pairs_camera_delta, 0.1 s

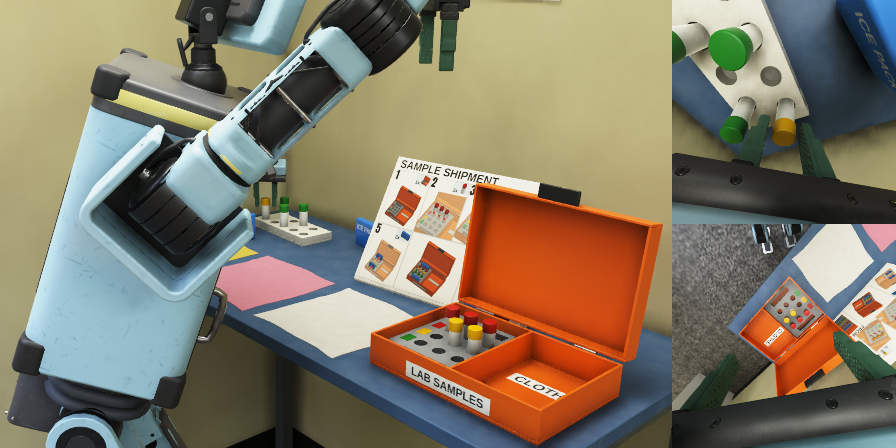R 154 -254 1233, -2 96 28, -15 -28 95, 110. L -193 -61 2192, -3 86 52, -100 -1 -3, 35. Base. Camera 636, 2 -96 -28

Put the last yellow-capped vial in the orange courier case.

R: position x=+0 y=+0 z=+0 | L: position x=+0 y=+2 z=+1 rotation rx=+0.1 ry=+0.0 rz=+0.0 | base forward=+0 left=+0 turn_left=+0.0
